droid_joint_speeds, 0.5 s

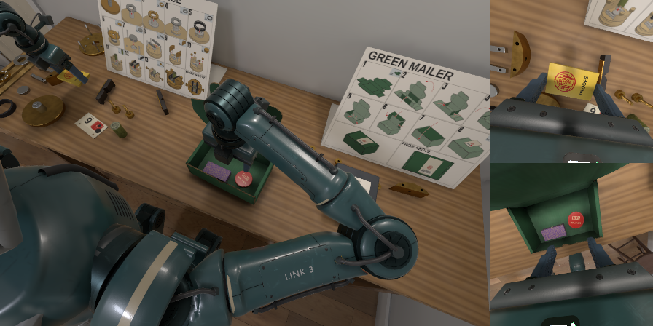R joints 98 57 -75 130 105 -103 81, 331 -203 163, 4 0 -100, -10 -99 0, 61. L joints 119 80 -119 103 -89 79 -158, 441 439 82, 18 0 -98, 0 -100 0, 88. Torso joints 293. Base. Camera 117 -306 648, 41 14 -90, 39 -92 3

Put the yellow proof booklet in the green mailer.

[0.00, 0.00, 0.00, 0.00, 0.00, 0.00, 0.00, 0.45, 0.03, -0.01, 0.04, -0.01, 0.02, 0.06, 0.00, 0.25, 0.000, 0.000, 0.000, 0.000]
